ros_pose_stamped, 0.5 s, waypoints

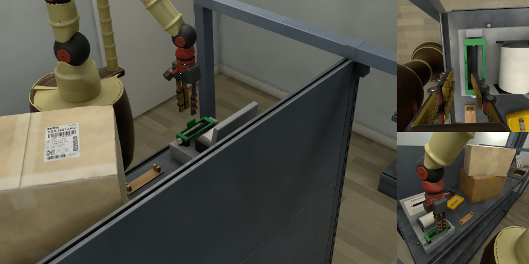R 408 214 170, -1 0 -100, 100 5 -1, 33. Camera 1644 -802 1236, -61 52 -59, 67 74 -5
pose: {position: {x: 0.4077, y: 0.2143, z: 0.1696}, orientation: {x: -0.688, y: -0.725, z: 0.002, w: 0.002}}
gripper: {position: 0.0330}

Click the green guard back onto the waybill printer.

pose: {position: {x: 0.3946, y: 0.2134, z: 0.2127}, orientation: {x: -0.688, y: -0.725, z: 0.003, w: 0.003}}
